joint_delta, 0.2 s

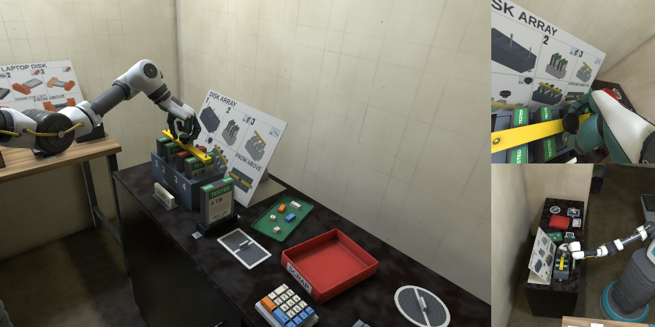R joints 58 8 47 -28 -87 61, 647 -401 196, 0 1 -100, 35 -94 -1, 35, tips 15 23 124, 24 73 125, 6 73 125, -10 40 65, -21 39 58. Torso joints 381. Base. Camera -205 -880 638, 84 26 -48, 32 -94 6

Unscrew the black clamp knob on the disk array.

R496500507497501493496t500502500i500498500m500497500r500500501l500500501 B500500500
